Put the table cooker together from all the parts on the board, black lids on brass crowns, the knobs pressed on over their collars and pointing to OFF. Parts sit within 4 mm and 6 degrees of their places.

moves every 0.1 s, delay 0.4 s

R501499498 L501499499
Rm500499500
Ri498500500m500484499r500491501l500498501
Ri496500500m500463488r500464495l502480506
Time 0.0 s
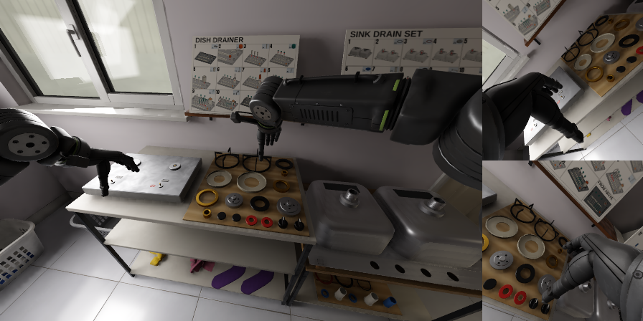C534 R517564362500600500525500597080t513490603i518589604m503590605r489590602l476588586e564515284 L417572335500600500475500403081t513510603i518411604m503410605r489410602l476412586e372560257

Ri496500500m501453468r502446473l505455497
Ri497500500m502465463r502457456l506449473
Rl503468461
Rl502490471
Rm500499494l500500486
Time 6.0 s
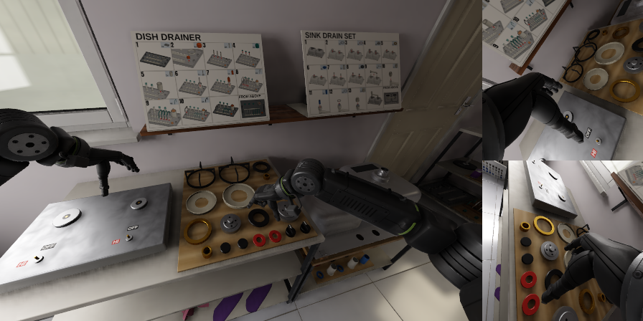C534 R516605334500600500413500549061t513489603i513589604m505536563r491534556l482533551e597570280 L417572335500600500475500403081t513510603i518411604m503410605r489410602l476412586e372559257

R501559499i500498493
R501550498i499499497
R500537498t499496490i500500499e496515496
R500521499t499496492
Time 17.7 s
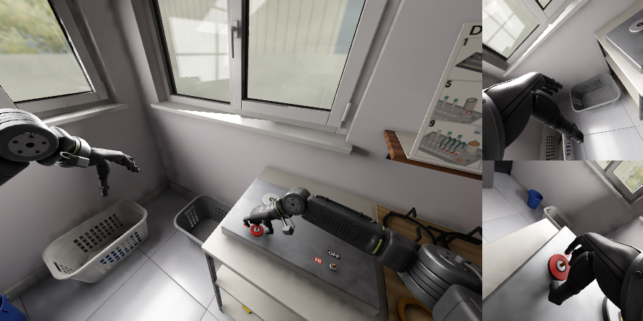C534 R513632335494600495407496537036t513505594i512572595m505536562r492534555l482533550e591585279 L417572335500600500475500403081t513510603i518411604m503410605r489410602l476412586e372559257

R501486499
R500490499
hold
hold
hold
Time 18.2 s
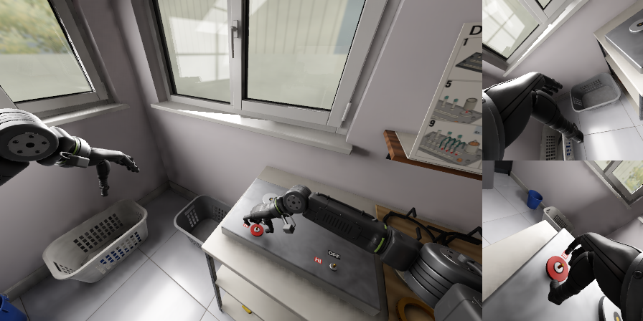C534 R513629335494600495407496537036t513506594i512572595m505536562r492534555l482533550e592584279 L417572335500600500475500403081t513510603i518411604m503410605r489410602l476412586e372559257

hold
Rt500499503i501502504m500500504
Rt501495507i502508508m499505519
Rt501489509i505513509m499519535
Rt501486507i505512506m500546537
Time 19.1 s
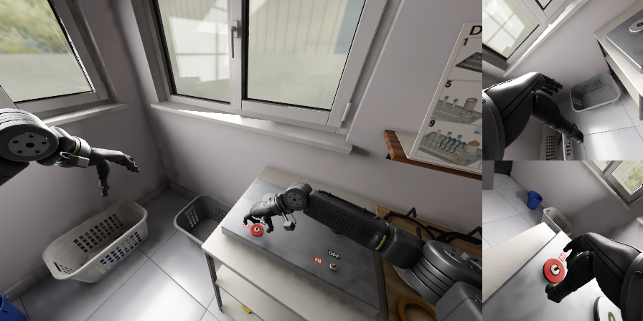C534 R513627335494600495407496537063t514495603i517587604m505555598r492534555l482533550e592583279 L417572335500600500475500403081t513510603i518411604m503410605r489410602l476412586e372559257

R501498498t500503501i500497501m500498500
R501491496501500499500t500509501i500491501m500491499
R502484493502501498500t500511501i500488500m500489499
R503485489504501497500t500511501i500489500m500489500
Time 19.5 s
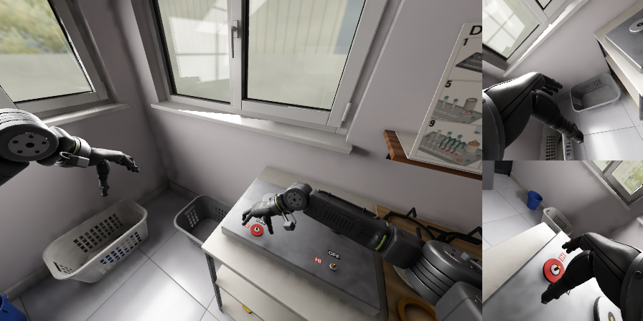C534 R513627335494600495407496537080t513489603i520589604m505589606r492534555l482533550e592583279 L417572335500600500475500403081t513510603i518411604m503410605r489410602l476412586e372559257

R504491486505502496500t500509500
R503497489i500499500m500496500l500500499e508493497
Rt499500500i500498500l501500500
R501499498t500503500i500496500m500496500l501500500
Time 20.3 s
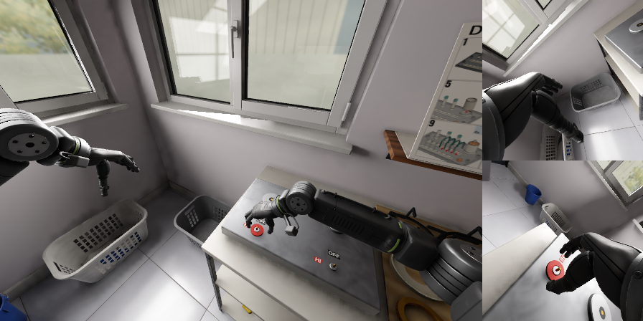C534 R514622331498600500408498539056t513504605i520573605m505574605r492534555l483533550e596579278 L417572335500600500475500403081t513510603i518411604m503410605r489410602l476412586e372559257

Rt500501500i500499500m500499500r500499500l501500500 B499488488
Rt500505500i500497500m500497500 B498478478
Rt500497500i500502500m500502500r500500501 B498469469
B497460461
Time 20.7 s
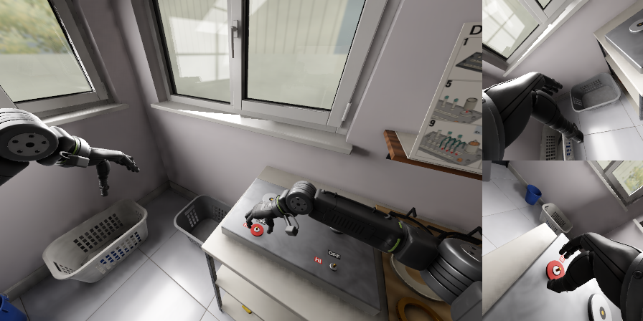C534 R514622331498600500408498539051t513508605i520571605m505571605r492534555l482533550e596579278 L417572335500600500475500403081t513510603i518411604m503410605r489410602l476412586e372559257

B496452453
B494445447
B494440441
B493435436
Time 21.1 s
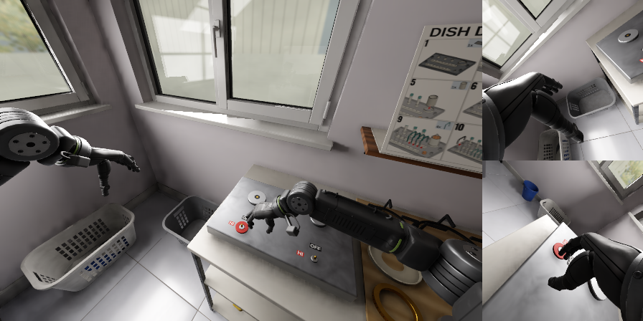C534 R515622331498600500408498539047t513510605i520570605m505570605r492534556l482533550e597579277 L418572335500600500475500403081t513510603i518411604m503410605r489410602l476412586e373559257

B492431432
B492429430
B492428428
B491428428
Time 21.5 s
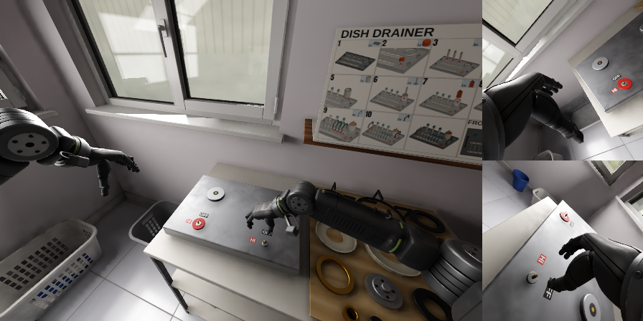C534 R515622331498600500408498539049t513509605i520570605m505571605r492534556l482533550e596579277 L417572335500600500475500403081t513510603i518411604m503410605r489410602l476412586e372559257

B491428429
B492431432
B493435435
B494440440
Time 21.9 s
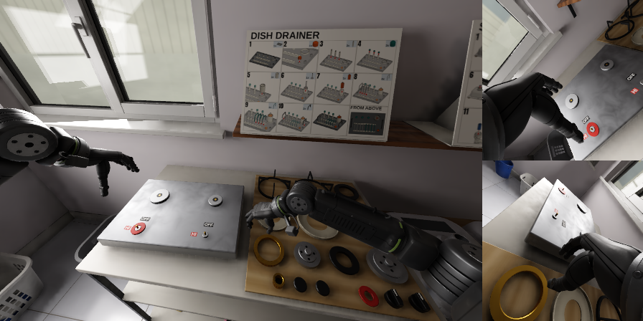C534 R514622331498600500408498539049t513509605i520570605m505571605r492534556l482533550e595579277 L417572335500600500475500403081t513510603i518411604m503410605r489410602l476412586e371559256

B495445446
B495452453
B496459460
B497468468
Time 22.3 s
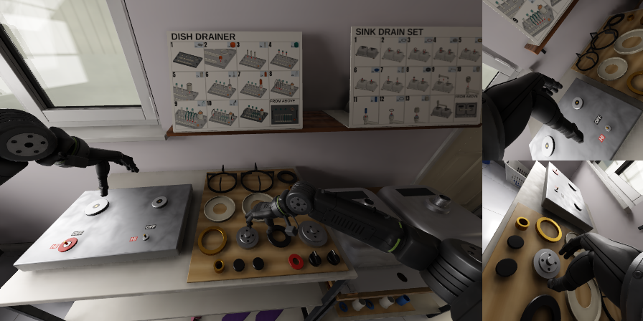C534 R514622331498600500408498538049t513509605i520570605m505571605r492534556l482533550e595579278 L417571335500600500475500403081t513510603i518411604m503410605r489410602l476412586e371559257

B499477477
B499486487
hold
hold
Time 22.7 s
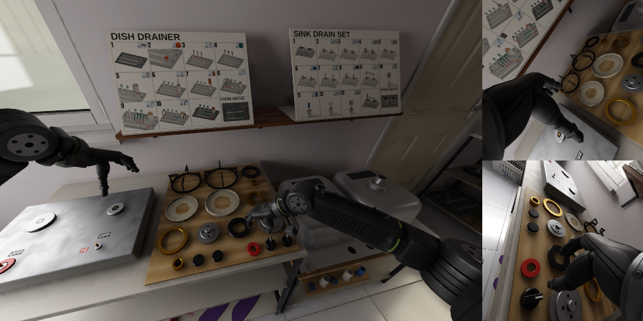C534 R514622331498600500408498539049t513509605i520570605m505571605r492534556l482533550e592579280 L417571335500600500475500403081t513510603i518411604m503410605r489410602l476412586e369559256

hold
hold
hold
hold
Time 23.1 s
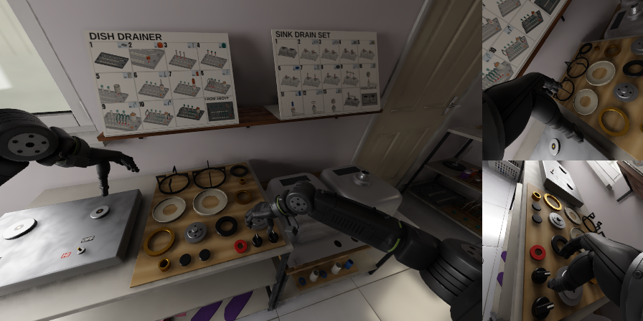C534 R514622331498600500408498539049t513509605i520570605m505571605r492534556l482533550e595579278 L417572335500600500475500403081t513510603i518411604m503410605r489410602l476412586e371559257

hold
hold
R501510499
R502521500
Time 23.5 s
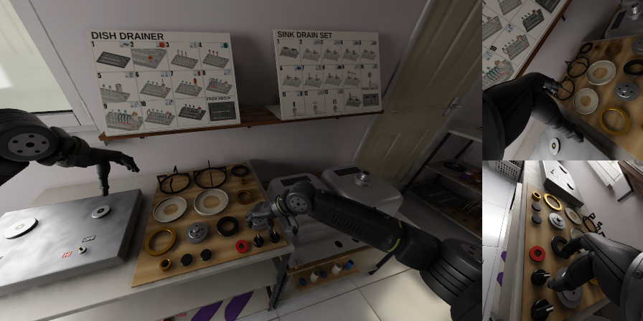C534 R514622331498600500408498539049t513509605i520570605m505571605r492534556l482533550e595579278 L417572335500600500475500403081t513510603i518411604m503410605r489410602l476412586e372559257

R503533500500501500500
R502537500
R502538499
R501534499501500500500
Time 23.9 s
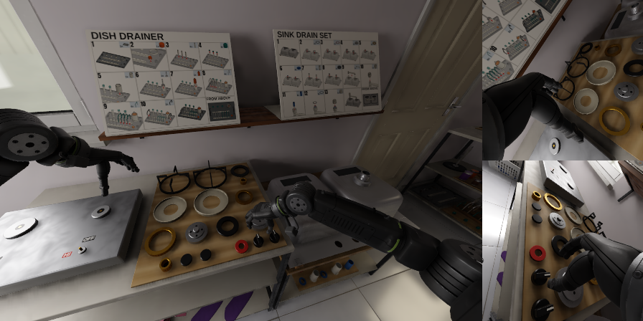C534 R514624331498600500408498539049t513509605i520570605m505571605r492534556l482533550e596579278 L417572335500600500475500403081t513510603i518411604m503410605r489410602l476412586e372559257

R501527499
R500519498
R500511499
hold
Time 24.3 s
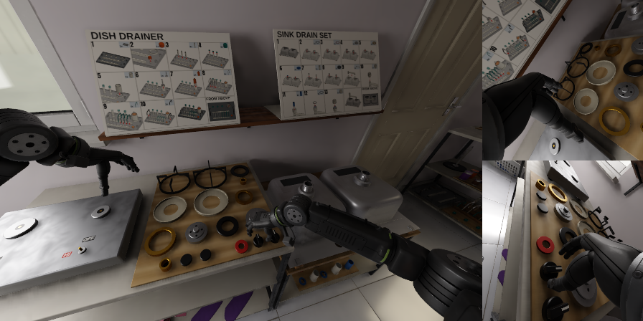C534 R515636331498600500408498539049t513509605i520570605m505571605r492534556l482533550e594585276 L417572335500600500475500403081t513510603i518411604m503410605r489410602l476412586e372559257

hold
Rt500502500i500497500m500497500
Rt500504500i500495500m500495500
Rm500495500
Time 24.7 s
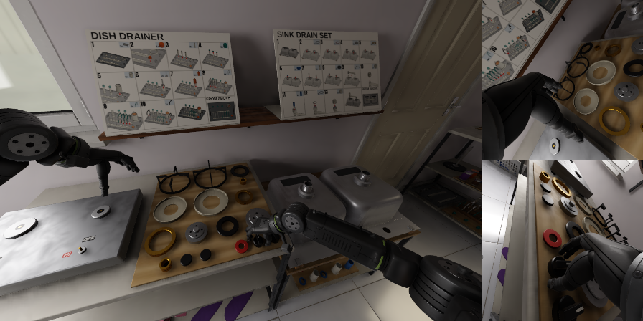C534 R515643332498600501408498539049t513508605i520570605m505571605r492534556l482533550e593589275 L417572335500600500475500403081t513510603i518411604m503410605r489410602l476412586e372559257

Ri500495500m500495500
Rt500504500i500495500m500495500
Ri500495500m500495500
Rt500499500i500495500m500495500
Ri500495500m500495500
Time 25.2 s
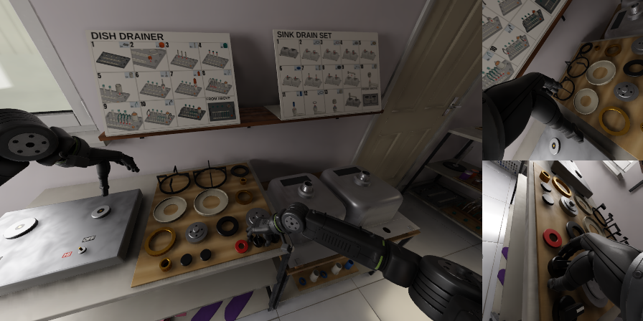C534 R515643332499600501408498539044t513509605i520566605m505566605r492534556l482533550e593589275 L417572335500600500475500403081t513510603i518411604m503410605r489410602l476412586e372559257

Ri500495500m500495500
Ri500494500m500495500
Ri500494500m500495500
Rt500502500i500499500m500499500
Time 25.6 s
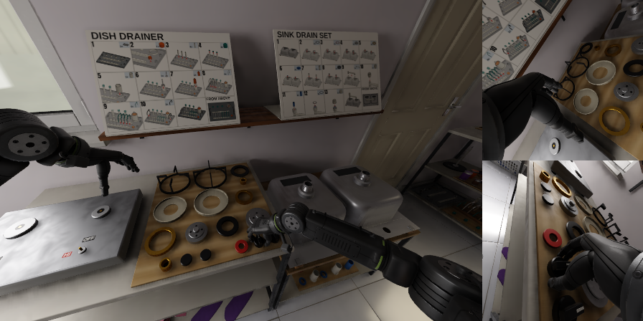C534 R515643332499600501408498539037t513510605i520560605m505560605r492534556l482533550e593589275 L417572335500600500475500403081t513510603i518411604m503410605r489410602l476412586e372559257

Rt500511499i500498499m500498499r500500499
Rt501518498i499495498m500496498r500500497l500500498
Rt501522496i499492497m500492496
Rt501520496
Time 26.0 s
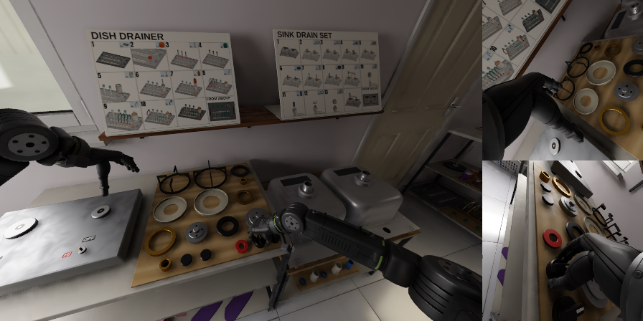C534 R515643332498600501408498539034t513508605i520554606m505555606r492534556l482533550e593589275 L417572335500600500475500403081t513510603i518411604m503410605r489410602l476412586e372559257

Rt502521496i499489497m499490496r500500498l501500498
Rr500500498
Rr500500498l500500498
hold
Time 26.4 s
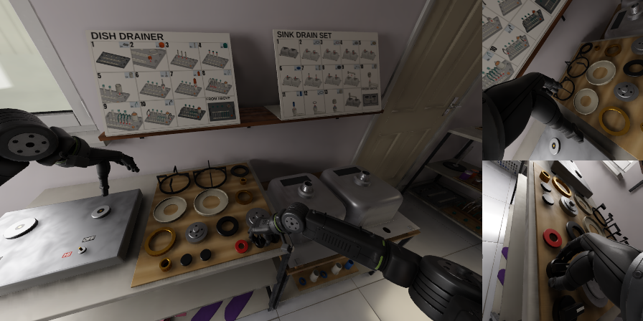C534 R515643332498600501408498539031t513511605i520555605m506555605r492534553l482533548e593589275 L417572335500600500475500403081t513510603i518411604m503410605r489410602l476412586e372559257

R500498499m500490497r500500498l500500498
R498491498
R494482498500501500500
R480476497500504500500r499501498l500501499
R466475496500506500500e483491516
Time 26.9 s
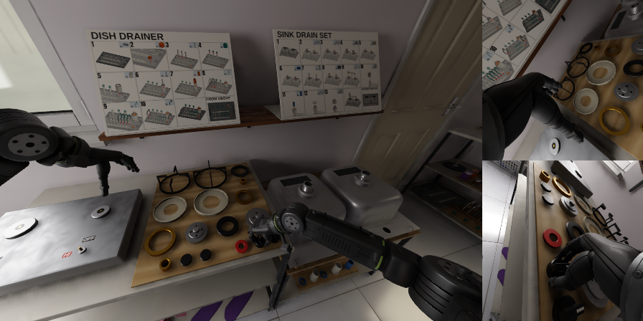C534 R515643332498600501408498539030t513511605i521554605m505555605r492534551l482533546e593589275 L417572335500600500475500403081t513510603i518411604m503410605r489410602l476412586e372559257

R453475495500508500500e474492521
R447474494500508500500
R444474493500509501500
R444473493501509501500
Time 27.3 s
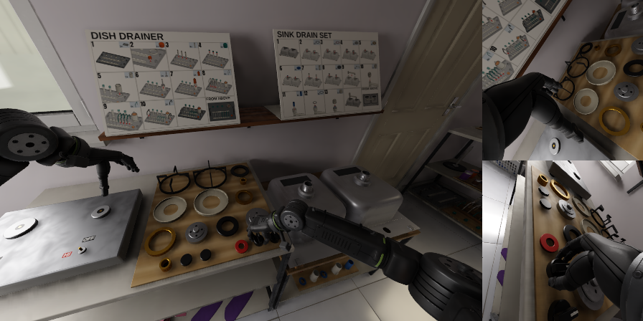C534 R512639331499600501409498540030t513511605i521554605m505555606r492534549l482533544e592588277 L417572335500600500475500403081t513510603i518411604m503410605r489410602l476412586e372559257

R446474494501509500500
R450475494501508500500
R459480495500506500500
R469485495500505501500
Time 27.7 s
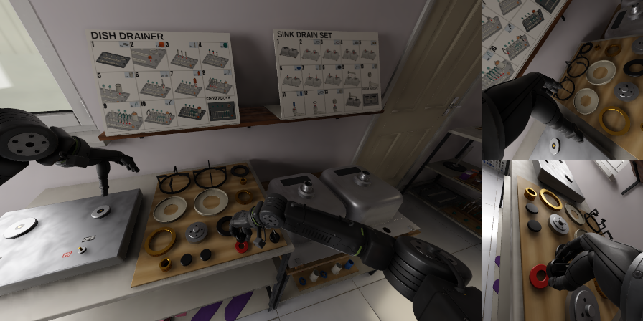C534 R493629330499600500414499550030t513511605i521554605m505555606r491534548l482534544e579585286 L417572335500600500475500403081t513510603i518411604m503410605r489410602l476412586e372559257

R483491497
R493495498
hold
hold
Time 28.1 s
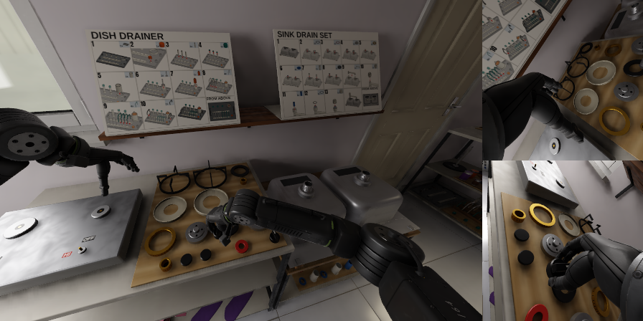C534 R477622328499600501418499557030t513511605i521554605m505555606r491534548l482534544e568583290 L417572335500600500475500403081t513510603i518411604m503410605r489410602l476412586e372559257

hold
hold
B499503501
B498509502
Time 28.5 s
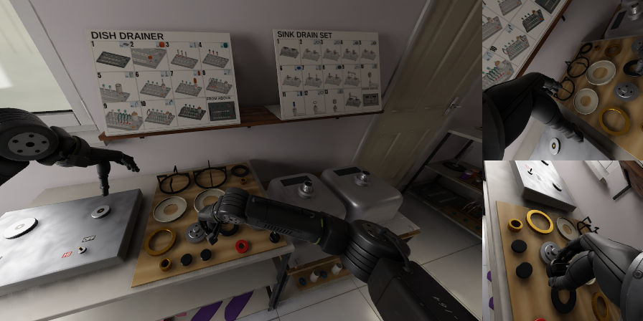C534 R473620328498600501420498559030t513511605i521554605m505555606r491534548l482534544e564583291 L417572335500600500475500403081t513510603i518411604m503410605r489410602l476412586e372559257

B496516504
B494523506
B492530509
B491536510
B490541512
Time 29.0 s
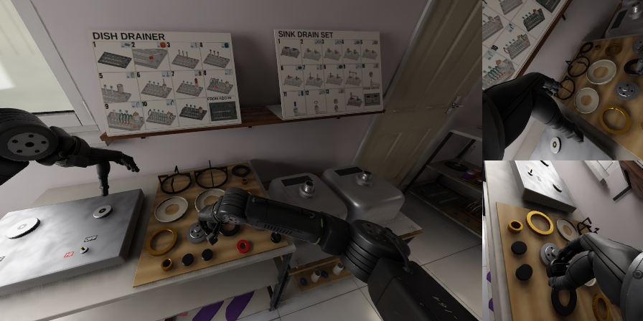C534 R472620328498600501420498559030t513511605i521554605m505555606r491534548l482534544e564583291 L417571335500600500475500403081t513510603i518411604m503410605r489410602l476412586e372559257

B488546513
B487550514
B486555515
B485558516
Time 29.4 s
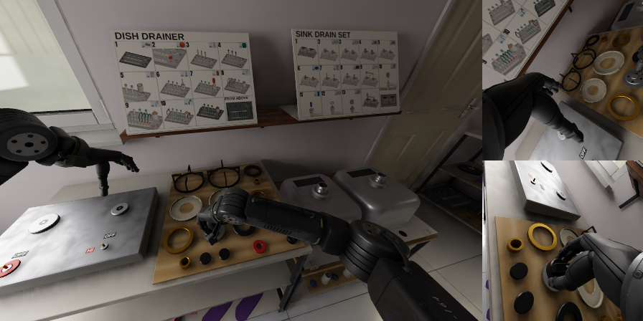C534 R472620328498600501420498559030t513511605i521554605m505555606r491534548l482534544e563583291 L417572335500600500475500403081t513510603i518411604m503410605r489410602l476412586e372559257

B484561517
B483563518
B482565519
B482566519
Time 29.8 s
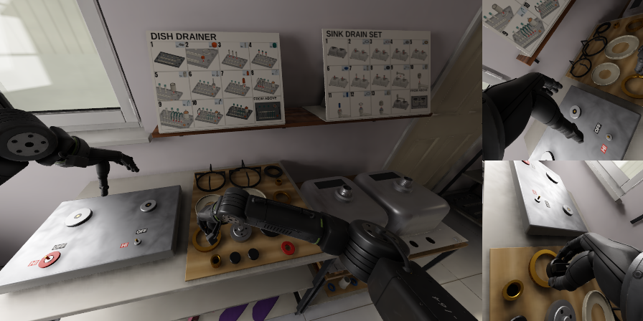C534 R472620328498600501420498559030t513511605i521554605m505555606r491534548l482534544e563583291 L417572335500600500475500403081t513510603i518411604m503410605r489410602l476412586e371559257

B483566518
B483566518
B483564518
B483562518
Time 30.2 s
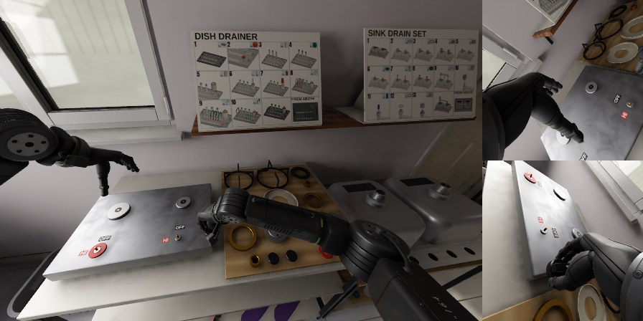C534 R473620328498600501420498559030t513511605i521554605m505555606r491534548l482534544e564583291 L417572335500600500475500403081t513510603i518411604m503410605r489410602l476412586e372559257

B485559517
B486556516
B487552514
B487548513
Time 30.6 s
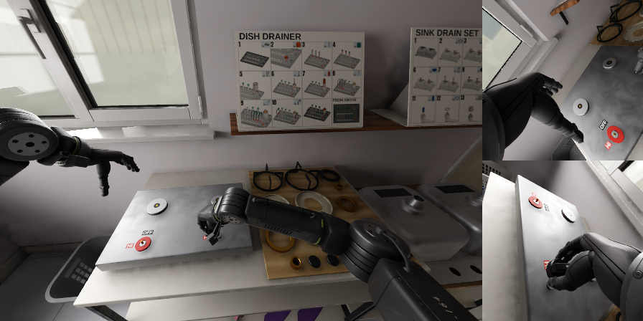C534 R473620328498600501420498559030t513511605i521554605m505555606r491534548l482534544e565583291 L417572335500600500475500403081t513510603i518411604m503410605r489410602l476412586e372559257

B489543512
B490537511
B492531509
B494524507
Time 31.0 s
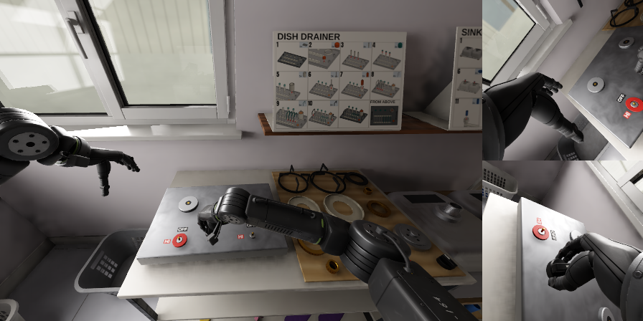C534 R473620328498600501420498559030t513511605i521554605m505555606r491534548l482534544e568583291 L418572335500600500475500403081t513510603i518411604m503410605r489410602l476412586e375559258

B496518505
Rt503521496i497489496m500489495r500501499l500501499 B497511503
hold
hold
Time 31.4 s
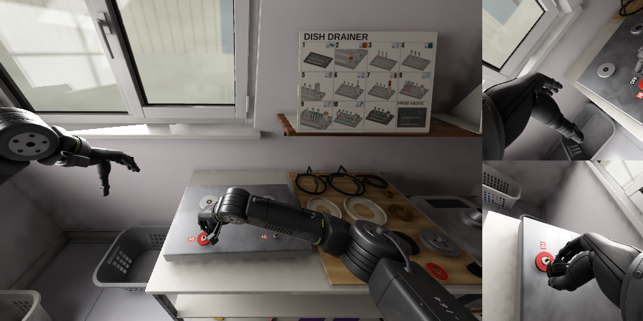C534 R473620328498600501420498559030t513511605i521554605m505555606r491534548l482534544e567583291 L418572335500600500475500403081t513510603i518411604m503410605r489410602l476412586e374559258

Rt501521496i499489497m499491496r500501499
hold
hold
hold
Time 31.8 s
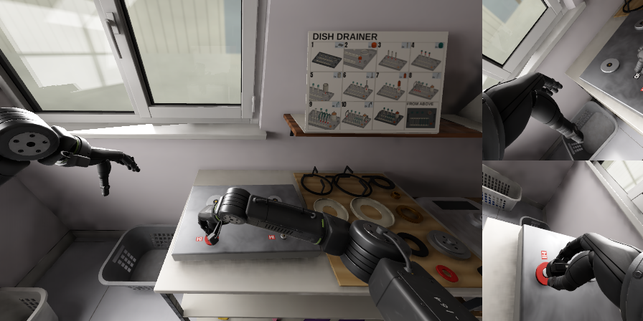C534 R473620328498600501420498559030t515511605i519554605m506554605r491535547l482535543e565583291 L418572335500600500475500403081t513510603i518411604m503410605r489410602l476412586e373559258

hold
hold
R499503499500498500500t499521496
R497508500500496500500
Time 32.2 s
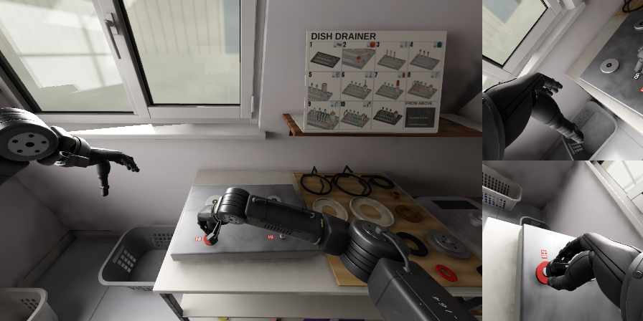C534 R473620328498600501420498559030t515511605i520554606m505554605r491536547l482535543e564583291 L417572335500600500475500403081t513510603i518411604m503410605r489410602l476412586e372559257

R496511500500496500500
R498512499
R500511498
R501510498
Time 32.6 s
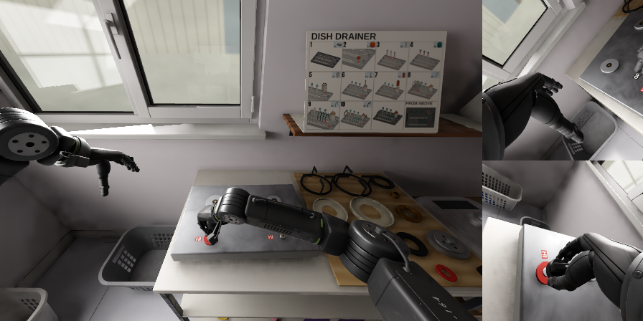C534 R472620328498600501419498558030t514511605i520554606m505554605r491536547l482535543e564583291 L417572335500600500475500403081t513510603i518411604m503410605r489410602l476412586e372559257

R501509499
R501508499
R501508499
Rt501516498i499492498m500493498
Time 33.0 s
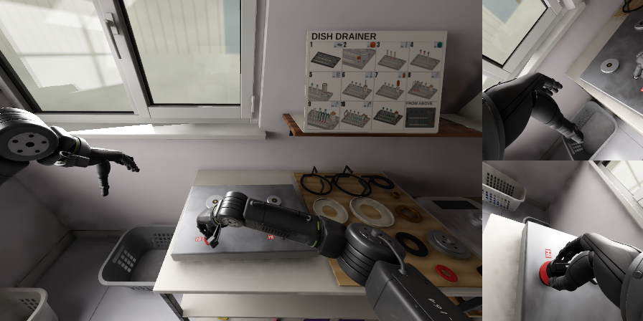C534 R472625328498600501417498556030t513511605i520554606m505555605r491536547l482535543e563585290 L417572335500600500475500403081t513510603i518411604m503410605r489410602l476412586e372559257

Rt500506500i500498500m500498500
Rt501500500i500501500m500501501
R501504499t500499500i500502500m500502500
Rt500498500i500503500m500503500
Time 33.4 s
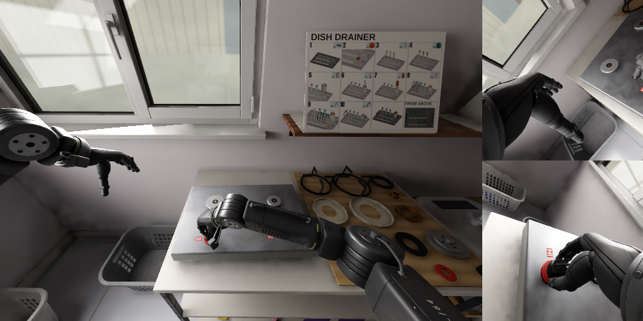C534 R472626329498600501417498556030t513511604i520553605m505554604r491536547l482535543e563586291 L417572336500600500475500403081t513510603i518411604m503410605r489410602l476412586e372559258

Rt500497500i500503500m500503500
Rt500495500i500507500m500507501r500499501l500500501
Rt500494500i500513500m500512501l501498502
Rt500498500m500511500r500498505l500498504
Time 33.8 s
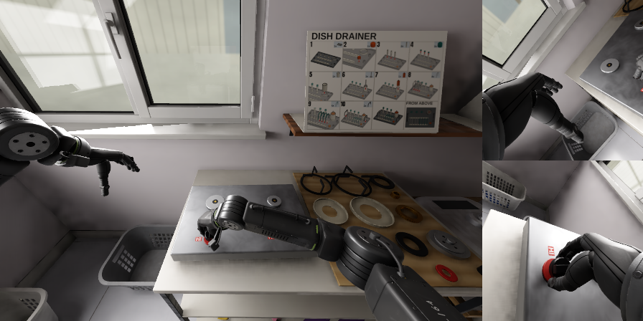C534 R472628328498600501417498556032t513510605i520555606m505555605r491536547l482535543e563586290 L417572335500600500475500403081t513510603i518411604m503410605r489410602l476412586e372559257

Rt500502500m500507500r500499504l500499503
Rt500504500
Rt500504500r500500502l500501503
hold
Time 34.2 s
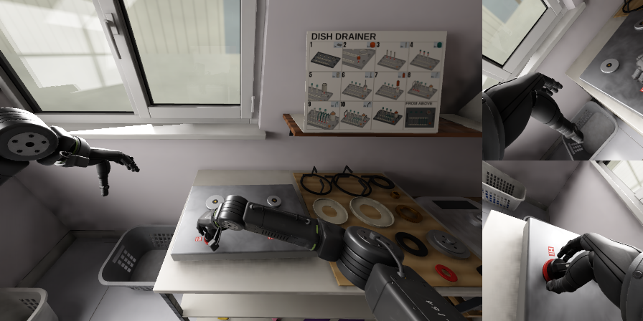C534 R472627328498600501417498556050t513504605i520567606m505567605r492535549l482533545e563587290 L417572335500600500475500403081t513510603i518411604m503410605r489410602l476412586e372559257

R501499499r500500502l500500501
Rr500500502l501500501
hold
Rr500500502
R500498499l500499501
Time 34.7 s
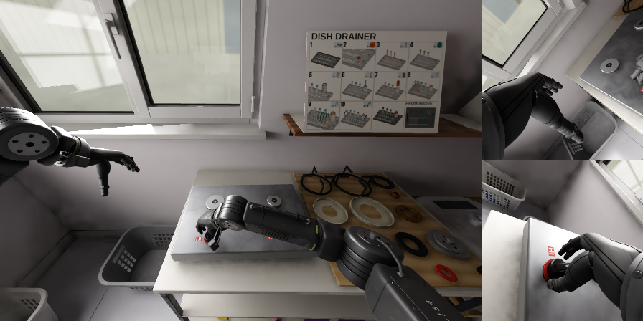C534 R472627328498600501417498556048t513509605i520569606m505569605r492534554l482534549e563586290 L417572335500600500475500403081t513510603i518411604m503410605r489410602l476412586e372559257

hold
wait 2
R501489499
R500480500
R492476506
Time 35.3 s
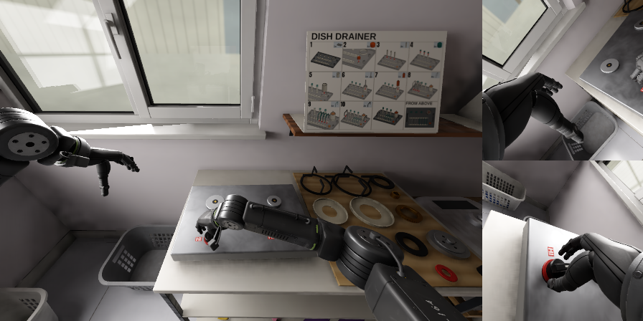C534 R472627328498600501417498556048t513509605i520569606m505569605r492534555l482533550e563586290 L417572335500600500475500403081t513510603i518411604m503410605r489410602l476412586e372559257

R484480512e481481509
R483492512e481483508
R488502509e487488505
R495509504e493496502
R500511501
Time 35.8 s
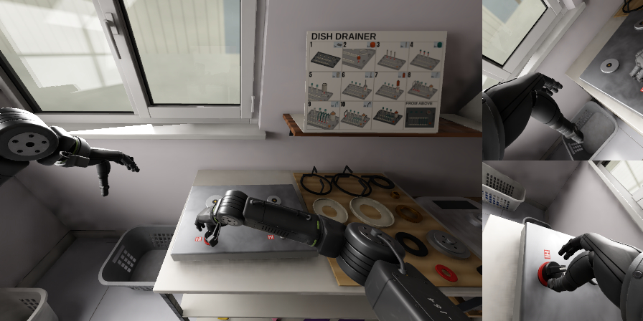C534 R471622329498600501417498556048t513509605i520569606m505569605r492534555l482533550e562584291 L417572335500600500475500403081t513510603i518411604m503410605r489410602l476412586e372559257

R502512499
R501514499
R501514499
hold
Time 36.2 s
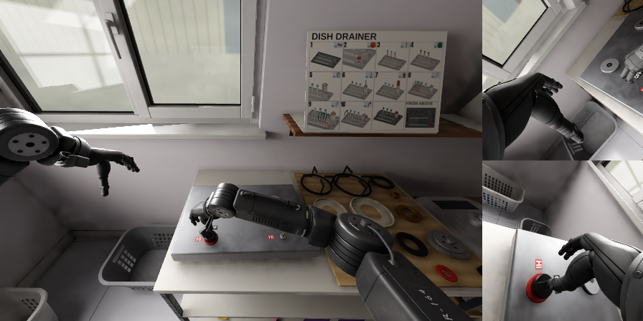C534 R466621333498600501417498556048t513508605i520569606m505569605r492534555l482533550e557579293 L417572335500600500475500403081t513510603i518411604m503410605r489410602l476412586e372559257

Rt500502501
hold
Rt501503501
R502512500
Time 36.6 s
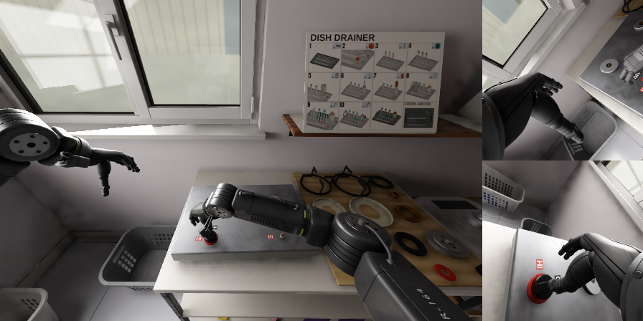C533 R466622334499600500417500556049t512508604i520569606m505569605r492534555l482533550e556579295 L417572336500600500475500403081t513510603i518411604m503410605r489410602l476412586e372559258

R502503500t502503501
R504495499
R512492493t502503501
R520493485
R519502484t500499500
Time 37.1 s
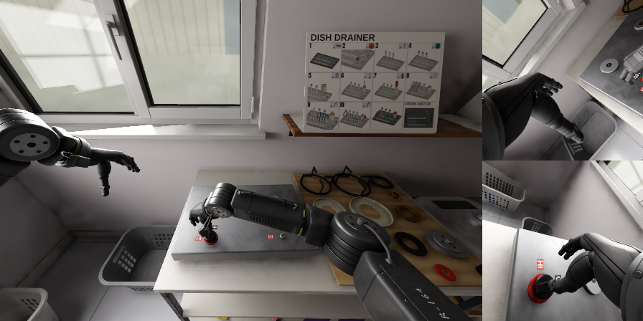C533 R466622333500600499417501556048t511508604i520569606m505569605r492534555l482533550e555579295 L417572336500600500475500403081t513510603i518411604m503410605r489410602l476412586e372559258

R513514488
R505521495
R501521498
R500513499
